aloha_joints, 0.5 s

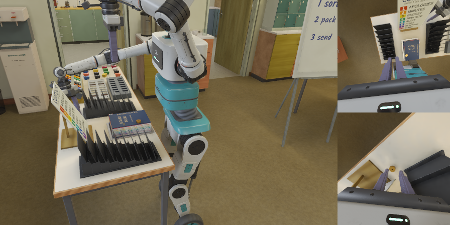R joints 74 14 -78 32 -90 89 57, 586 -175 849, -19 21 -96, -66 -75 -3, 38. L joints 150 31 -111 95 -40 100 -118, 361 146 1267, 0 0 -100, 6 -100 0, 14. Torso joints 400. Base. Camera 425 1107 1540, -26 -83 -49, -96 29 3
[2.610, 0.547, -1.937, 1.650, -0.705, 1.753, -2.065, 0.11, 1.300, 0.246, -1.355, 0.557, -1.579, 1.547, 1.001, 0.30, 0.400, 0.000, 0.000, 0.000]

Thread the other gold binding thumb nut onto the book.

[2.610, 0.547, -1.936, 1.650, -0.704, 1.753, -2.065, 0.11, 1.292, 0.232, -1.357, 0.545, -1.579, 1.540, 1.003, 0.30, 0.400, 0.000, 0.000, 0.000]
